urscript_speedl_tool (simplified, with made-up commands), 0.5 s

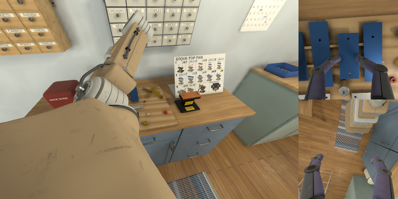R 329 265 -133, 0 100 0, -42 0 91, 126, tips 0 -74 146, 0 74 147. L -196 472 599, -4 97 25, 99 0 17, 38, tips 0 27 145, 0 -27 146. Base. Head 65 42. Camera 520, 0 67 74, 100 0 0

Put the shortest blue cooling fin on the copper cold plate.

right: speedl(in_tool([0.000, -0.001, 0.000, 0.00, 0.00, 0.00]), a=5)
right: rq_move(0)
right: set_thumb([0.000, 0.000, 0.000])
right: set_index([0.000, 0.000, 0.000])
left: speedl(in_tool([-0.045, 0.186, -0.125, -0.14, -0.28, 0.93]), a=5)
left: rq_move(210)
left: set_thumb([0.000, -0.007, -0.002])
left: set_index([0.000, 0.014, -0.004])
set_base([0.000, 0.000, 0.000])
set_head([0.00, 0.00])
